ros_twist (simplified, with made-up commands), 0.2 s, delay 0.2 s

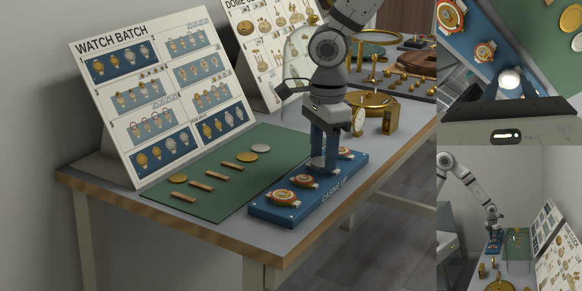R 413 259 47, -1 0 -100, 95 -32 -1, 48. Camera -326 1073 565, 73 -55 -41, -61 -80 -1

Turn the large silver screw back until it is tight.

twist: {linear: {x: 0.000, y: 0.000, z: 0.000}, angular: {x: 0.00, y: -0.01, z: -0.44}}
gripper: {position: 0.038}
